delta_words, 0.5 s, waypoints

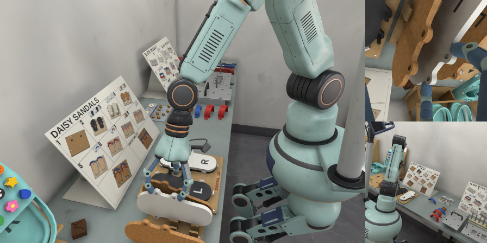R -44 467 404, -16 93 -32, -19 -35 -92, 104, tips 0 -92 143, 38 22 147, -38 23 147. Base. Camera 587, -1 54 84, 100 1 0

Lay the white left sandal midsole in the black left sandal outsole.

R right 5 up 100 away 10 tipaway 0 close 15t500500500i489499499m511499499
